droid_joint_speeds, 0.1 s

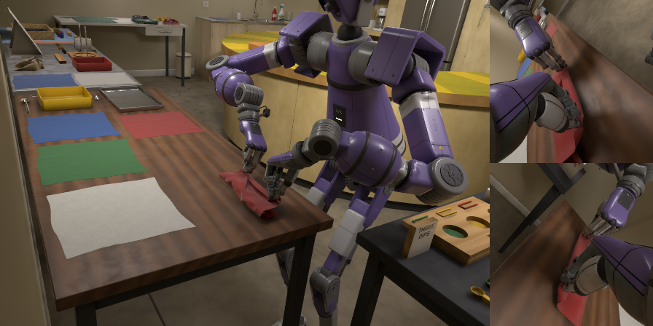R joints 76 51 -81 133 47 -53 -2, 361 -41 915, 27 -4 -96, 15 99 0, 0, tips 14 38 125, 25 48 125, 6 49 126, -10 43 55. L joints 39 46 -27 123 72 -75 -55, 392 123 918, 27 -2 -96, 8 100 0, 0, tips 16 -39 125, 23 -53 124, 7 -50 126, -10 -43 56. Torso joints 471. Base. Camera 1011 788 1409, -55 -72 -41, -81 58 8

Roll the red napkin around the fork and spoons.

[0.21, 0.03, -0.22, -0.11, 0.23, 0.18, -0.01, 1.00, 0.000, 0.000, 0.000, 0.000, 0.000, 0.000, 0.000, 0.000, 0.000, 0.000, 0.000, 0.000, 0.09, -0.04, -0.06, -0.11, 0.08, -0.12, 0.04, 1.00, 0.000, 0.000, 0.000, 0.000, 0.000, 0.000, 0.000, 0.000, 0.000, 0.000, 0.000, 0.000, -0.001, 0.000, 0.000, 0.00]
